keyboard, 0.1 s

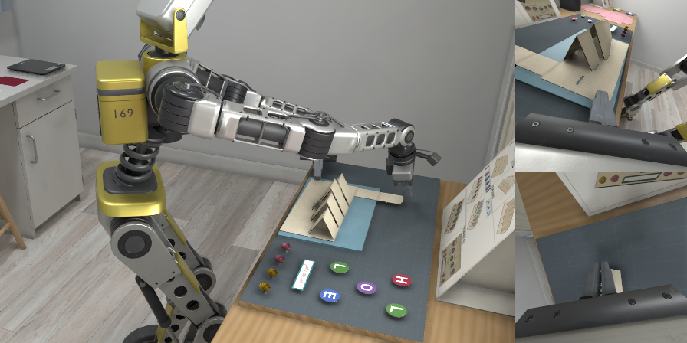R 437 758 1455, 29 92 25, -24 32 -92, 4. L 201 777 1574, -8 44 -90, -99 1 10, 0. Base. Camera 817, 1 44 90, 100 -3 0

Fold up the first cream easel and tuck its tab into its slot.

R> d1 f1 z3
